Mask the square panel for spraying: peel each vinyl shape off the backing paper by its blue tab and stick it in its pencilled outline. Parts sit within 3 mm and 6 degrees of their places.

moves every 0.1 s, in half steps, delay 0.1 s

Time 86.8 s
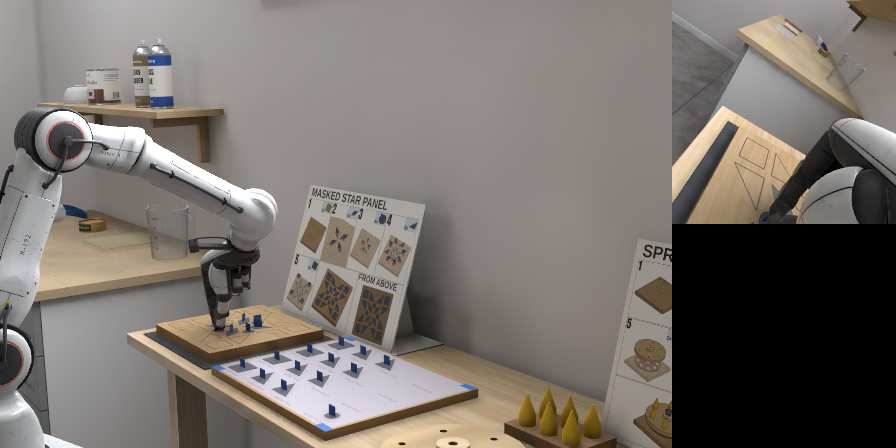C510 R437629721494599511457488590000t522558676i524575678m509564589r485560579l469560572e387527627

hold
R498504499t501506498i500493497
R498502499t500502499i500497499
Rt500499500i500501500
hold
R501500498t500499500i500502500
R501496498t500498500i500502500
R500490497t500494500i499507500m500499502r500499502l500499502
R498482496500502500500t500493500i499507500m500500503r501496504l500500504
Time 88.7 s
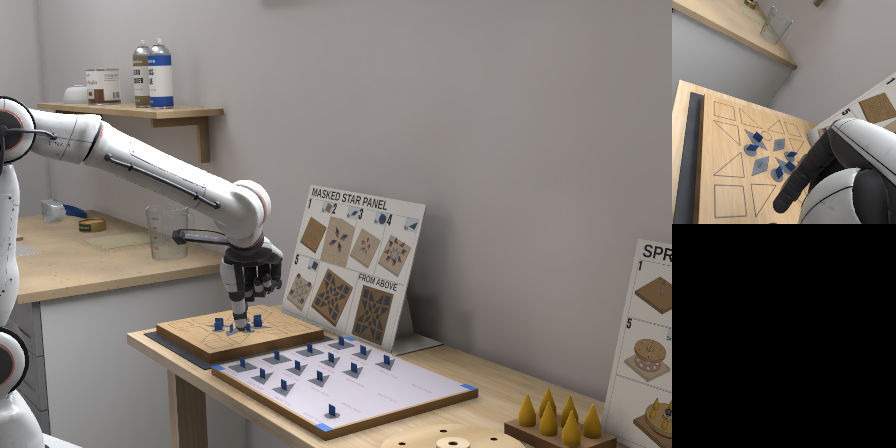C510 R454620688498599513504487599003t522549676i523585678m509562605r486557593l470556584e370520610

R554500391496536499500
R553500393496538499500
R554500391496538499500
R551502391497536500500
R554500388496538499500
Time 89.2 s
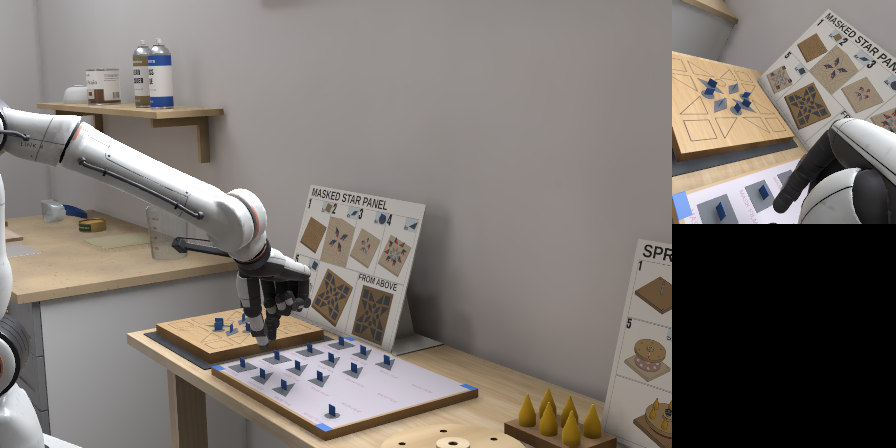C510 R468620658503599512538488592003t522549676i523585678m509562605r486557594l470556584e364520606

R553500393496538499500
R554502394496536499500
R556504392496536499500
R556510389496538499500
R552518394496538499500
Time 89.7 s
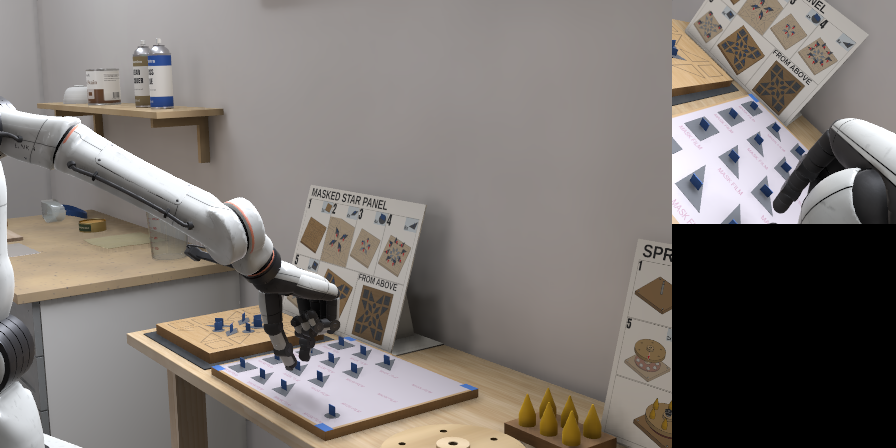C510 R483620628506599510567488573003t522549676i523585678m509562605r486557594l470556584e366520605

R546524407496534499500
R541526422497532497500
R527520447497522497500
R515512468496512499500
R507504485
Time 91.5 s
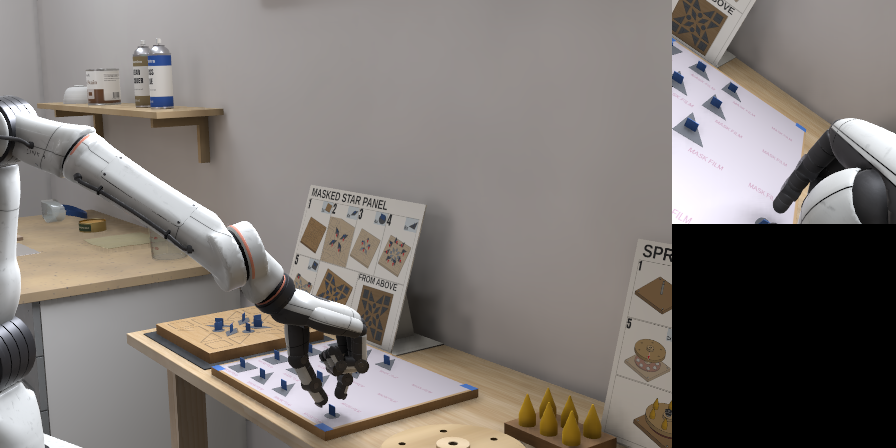C510 R495627603509599506587489548003t522549676i523585678m509562605r486557594l470556584e373521602

R499518502498498499500i500495500
R499512502t500503500i500495500
Rt500503500i500495500
Rt500503501i501495500
Rt500503501
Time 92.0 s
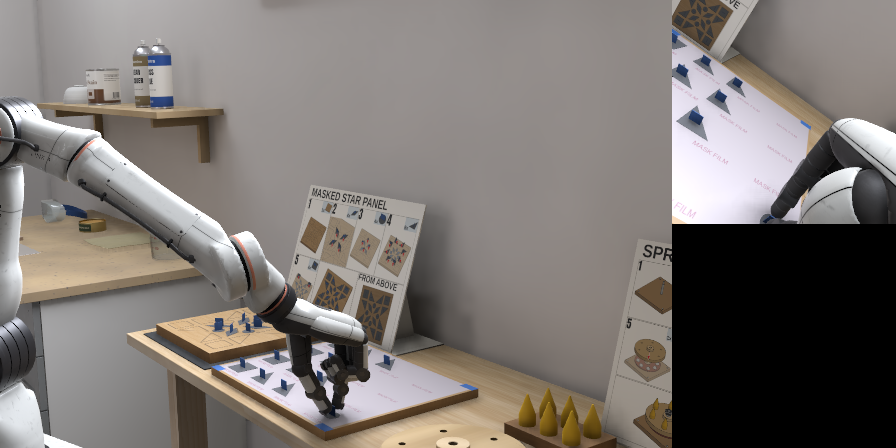C510 R496631603509599506586489550000t521555676i523577679m509562605r486557594l470556584e375521602

Rt500505500
Rt501503498i501495498
Rt501506497i501491497m500500497r500500497l500500498
Rt501510496i502488496m500500495r500500496l501500496
R499494502r500500496l501501496
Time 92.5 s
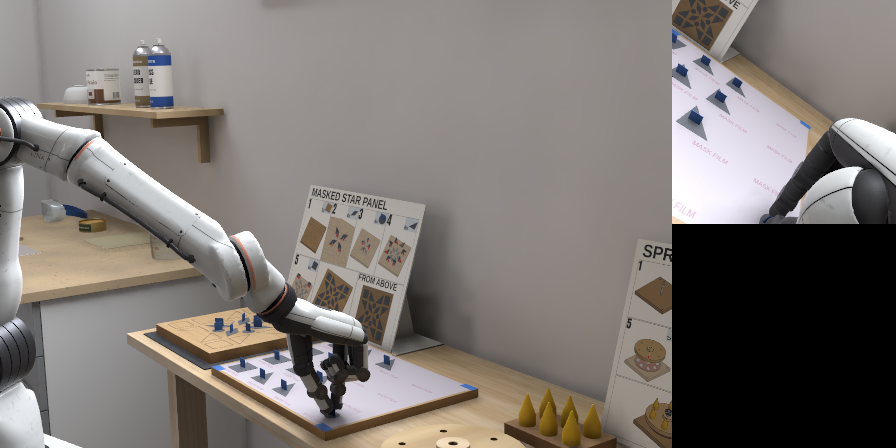C510 R496631603509599506586489550000t521556677i524574678m509562604r486557593l470556584e375521602

R499488502m500500495r500500496l501501496
R499482502m500500496r500500496l501501497
R492470512i501491497m500500496r500501496l500501497
R485460529m500500496r500501496l500501497
R476462556m501500496r500501496l500501497
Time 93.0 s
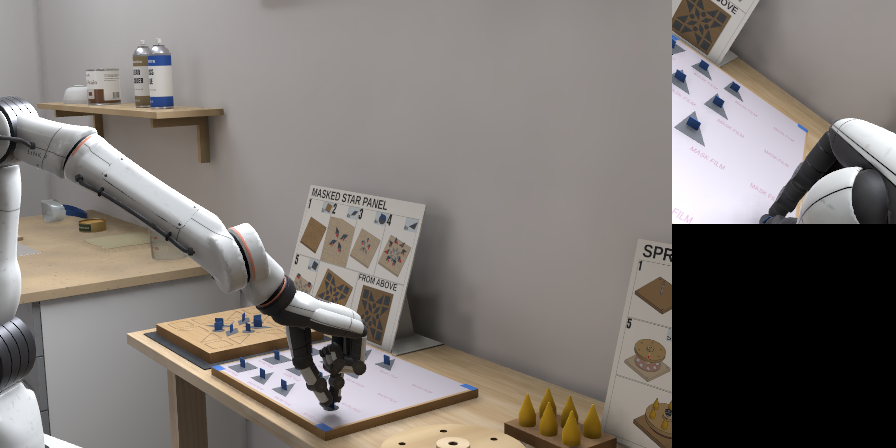C510 R495626604509599506586489550000t521556676i524573678m509562596r486557586l470557577e373521603

R465472581m501500496r500501496l500501497
R457484603502502501500m500501496l500501497
R450494613r499502498
R453498610
R456498600501502498500
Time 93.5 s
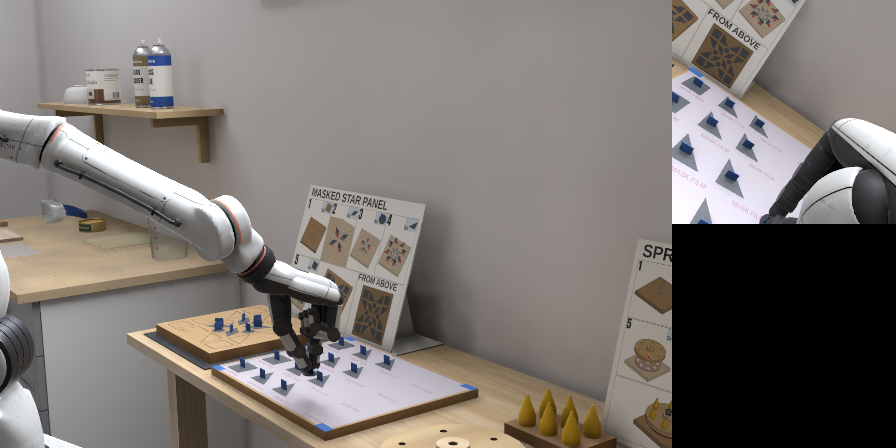C510 R486620627509599506587489548000t521556676i524573678m509563590r486559581l469559573e358520606

R463498586m500501499r500502499
R467498575
R472500563
R475500557
R478498553502502501500
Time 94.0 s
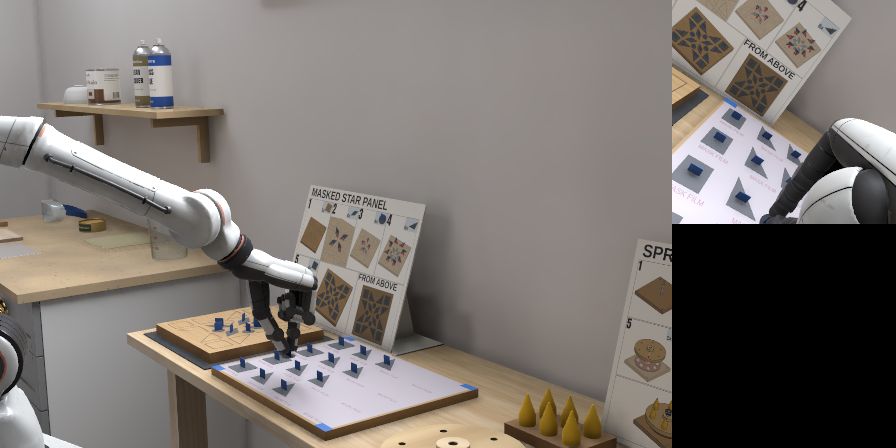C510 R476620650510599505587489548000t521556676i524573678m509564589r486561580l469559572e350520603

R480498548
R480498548
R478498547
R480500548
R481500547
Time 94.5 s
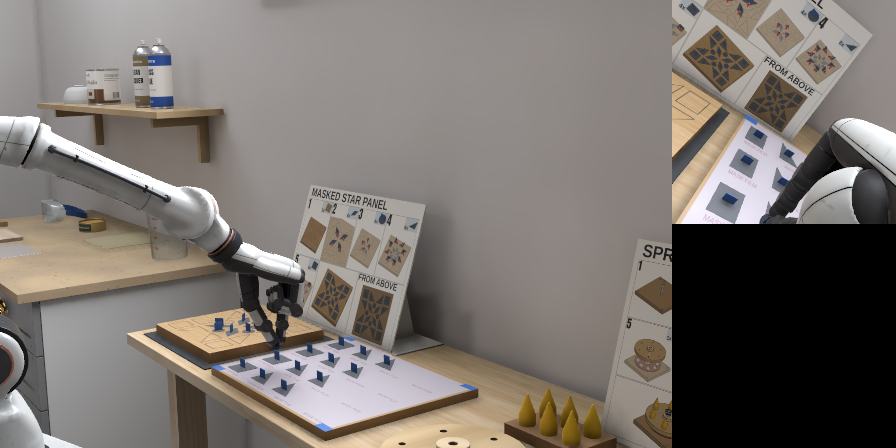C510 R470620664509599505588489547000t521556676i524573678m509564589r486561580l469559572e350521601

R480498548
R477498551503502500500
R477500554
R476500559
R472498566
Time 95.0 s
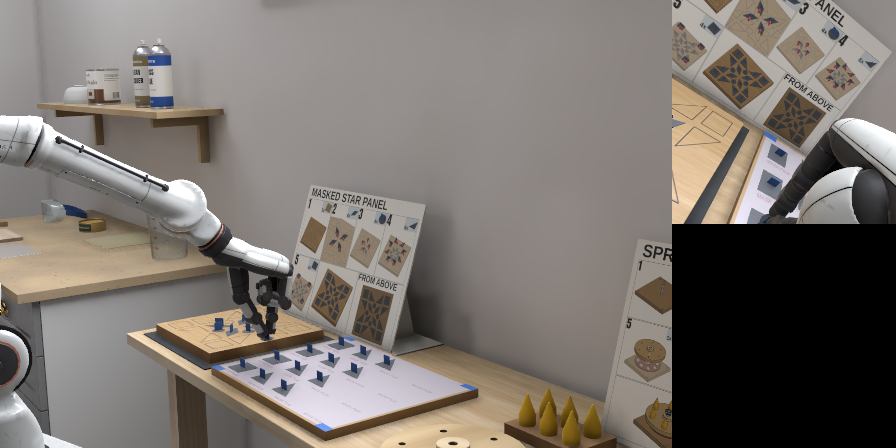C510 R465620677510599506588489546000t521556676i524573678m509564589r486561580l469559572e352520600

R467498575502502501500
R460500590
R457500603
R450500613502502501500
R449500617
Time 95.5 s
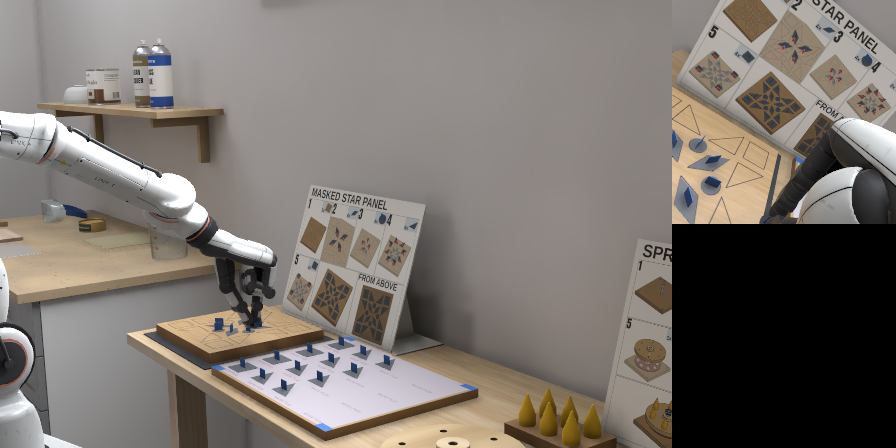C510 R455620700510599505589489545000t521556676i524573678m509564589r486561580l469559572e359520605

R449504617
R453510613502500501500
R460512592
R470510569503502500500
R480508541
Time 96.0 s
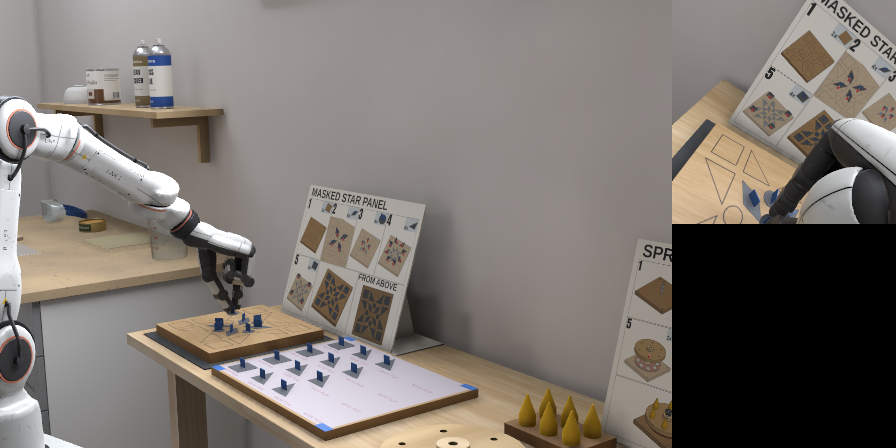C510 R443622730509599504589490544000t521556676i524573678m509564589r486561580l469559572e368522622

R493504518
R499500504
hold
Rt502511497
hold
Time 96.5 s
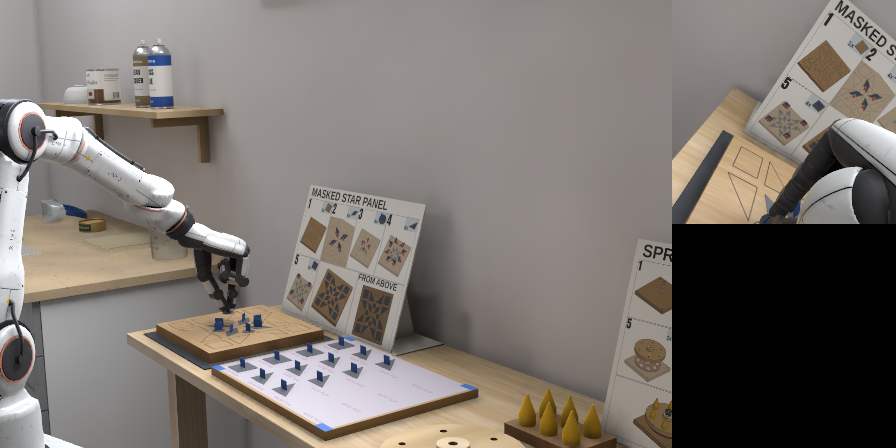C510 R440624737510599505590489543000t521556676i524573678m509564589r486561580l469559572e369523626

hold
hold
R501498496
R501498493
hold
hold
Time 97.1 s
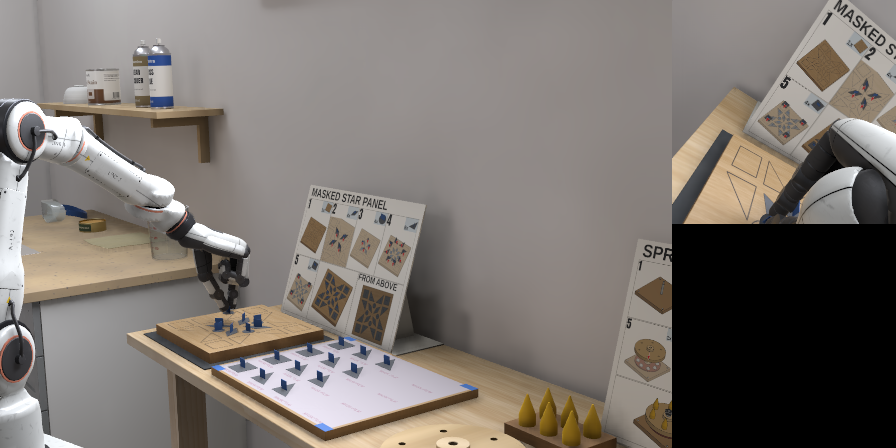C510 R440624736509599506590489543000t522557677i524574679m509564589r486561580l469559572e369523626

hold
R500508500
R497518500501500498500
R497520500
R498516499501500498500
R498512499
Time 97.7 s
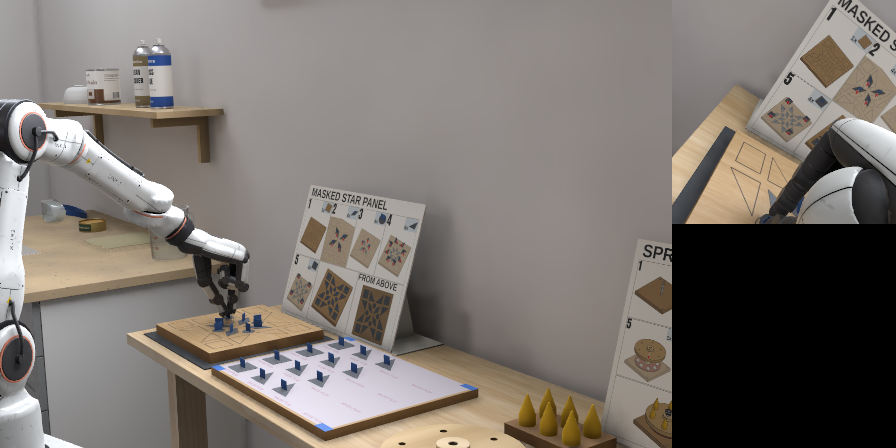C510 R440627737510599506590488543000t522557677i524574679m509564589r486561580l469559572e369523627

R498508499
R500506497
R500506497
hold
R500506497500500500500
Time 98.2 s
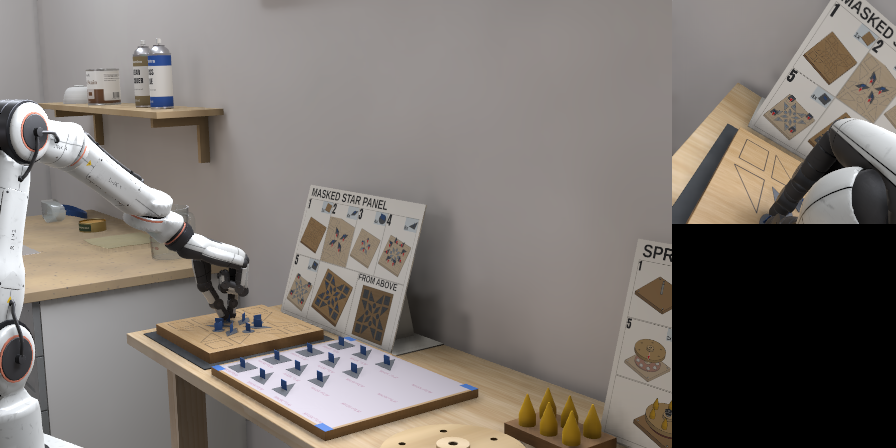C510 R440629737511599507589488543000t521557677i524574679m509564589r486561580l469559572e370523628

hold
hold
R500504497t501505498i501495498
R500502497t500499500i500499500
Ri500501500
Rt500498500i500501500
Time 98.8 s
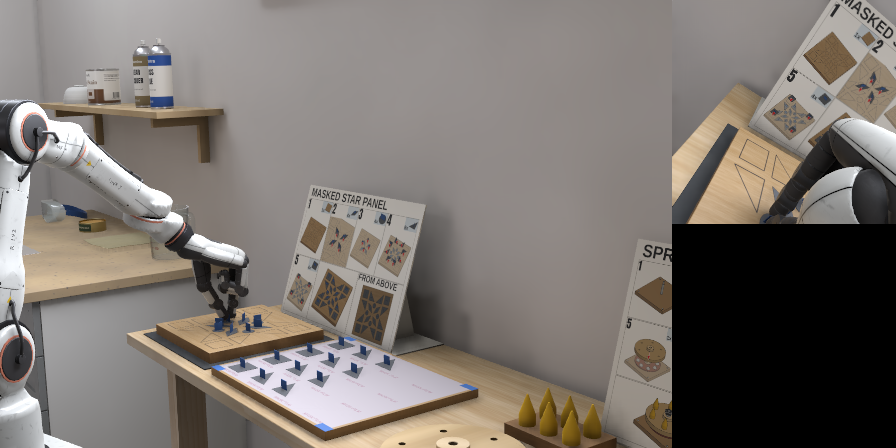C510 R440629737511599507589487543000t521556676i524575679m509564589r486561580l469559572e369523628

Rt500498500i500502500
Rt500497500i499502500
R500496497t500492500i498510499m500498506r500497504l500498504
R500494497t500491500i499508499m500499506r500496505
R501488498t500494500i499506500m500499510r500497509l501497505
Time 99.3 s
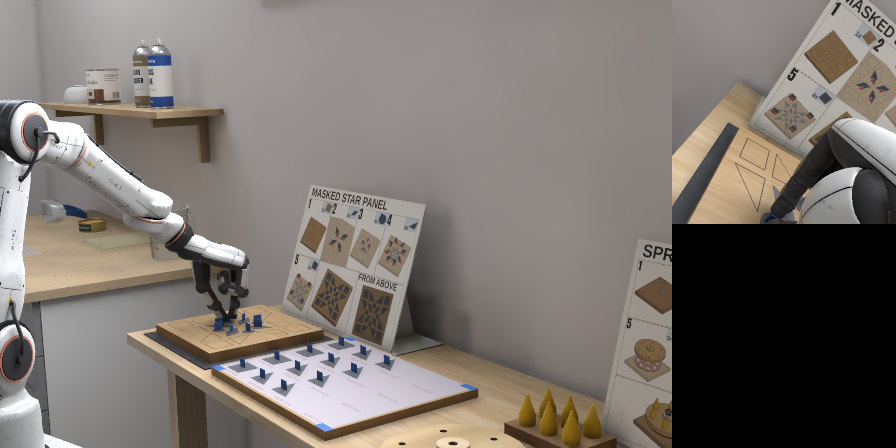C510 R440629737511599506589488543000t521553676i523577679m509564589r486561580l469559572e369523628

R501482498t500500501m500500506r500499507l501499507
R500472497t500502500m500502505r500500506l501499505
R502464491m500500503r500500503l501500505
R514466472t500501500m500500503r500500503
R529474445l500500502
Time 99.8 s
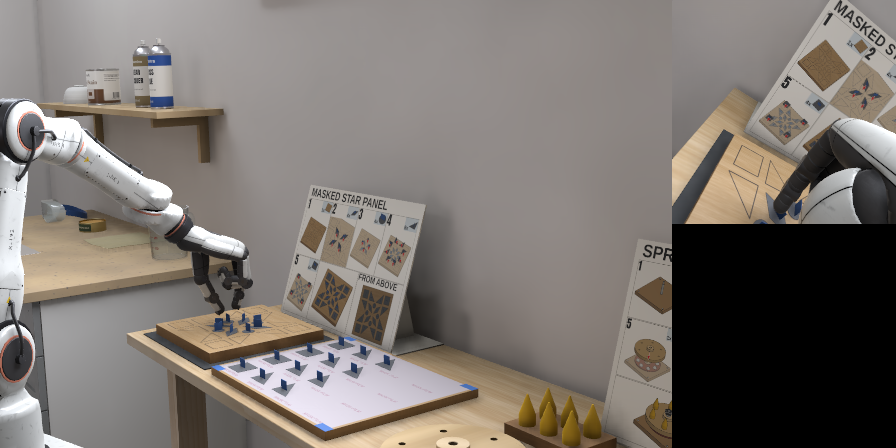C510 R440624736511599507589487543005t521548677i522585678m509563601r486557591l470555582e368522625

R543484416m500500502
R556492392
R559498385499500502500m500499502
R561500383
R561500383
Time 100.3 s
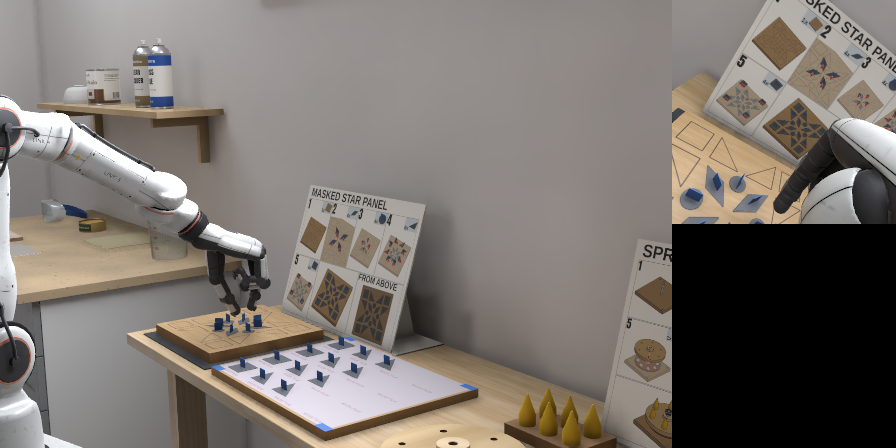C510 R452620713510599507589488543004t521548677i522585678m509562605r486557593l470555584e364520611

R559500385
R550498406
R541500422
R534500437497500500500
R531500442
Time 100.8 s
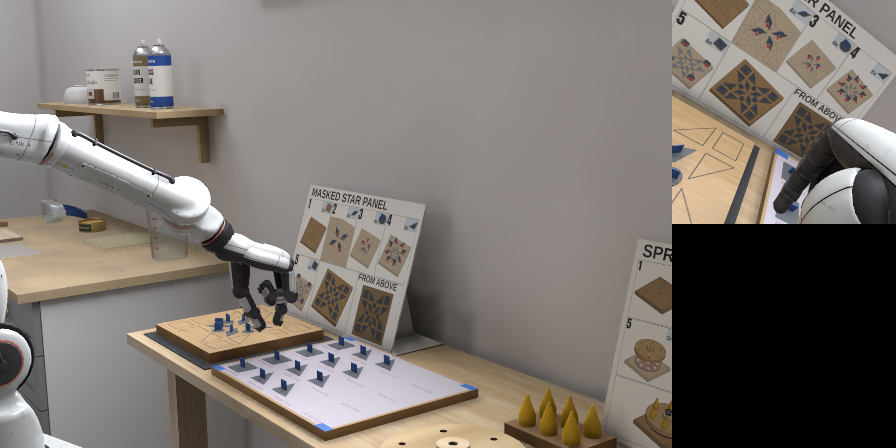C510 R466620686510599507589488543004t521548677i522585678m509562605r486557593l470555584e357520604

R530498444
R527502444
R527510447
R529518445497500500500
R529522445
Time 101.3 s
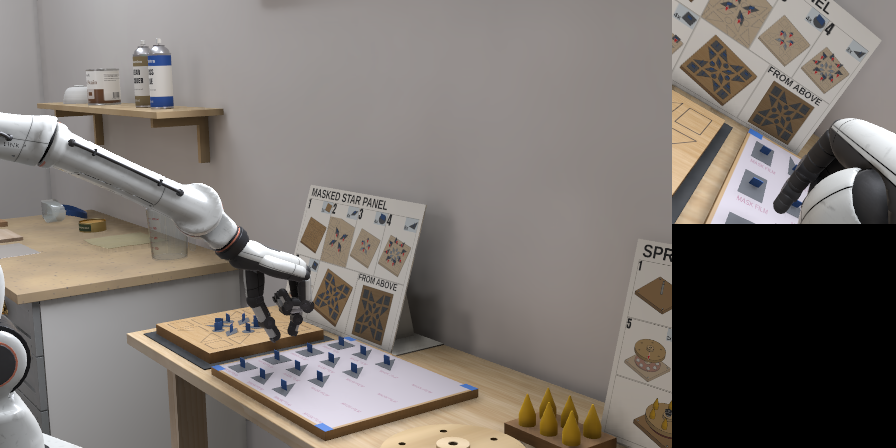C510 R474621671509599507589489543004t521548677i522585678m509562605r486557593l470555584e356520604

R526522448
R517518465
R508512481
R502504491
hold
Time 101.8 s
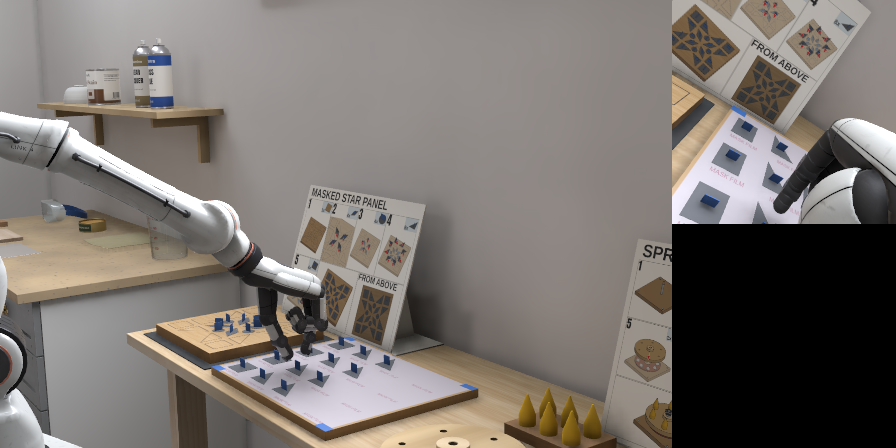C510 R480626660509599506589490543004t521548677i522585678m509562605r486557593l470555584e359520605

hold
hold
R500500500
R500502500t500504500i500496500
R499510502t500506500i501494500
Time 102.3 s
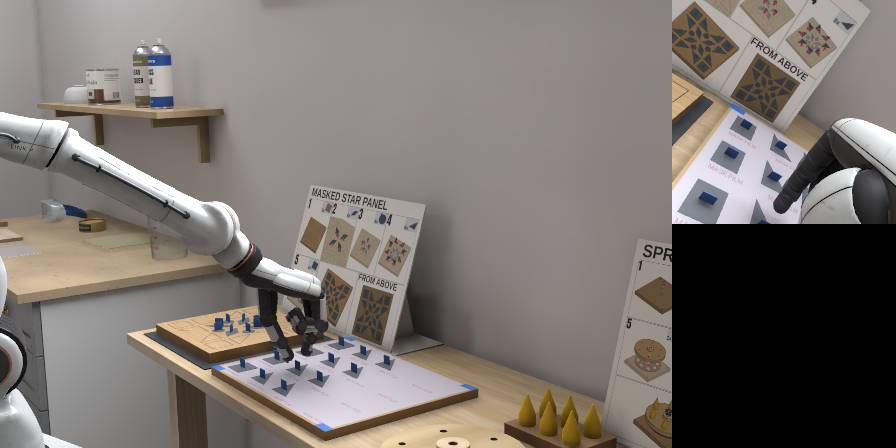C510 R480627660509599506589489543004t521548677i522585678m509562605r486557593l470555584e359520605

R497518503t500506500i501494500
R499520502500500497500t500506500i501494500
R500514500t500505500i501494500
Rt500502499i500497499
Rt501505498i501494498m500500498r500500499l501500499
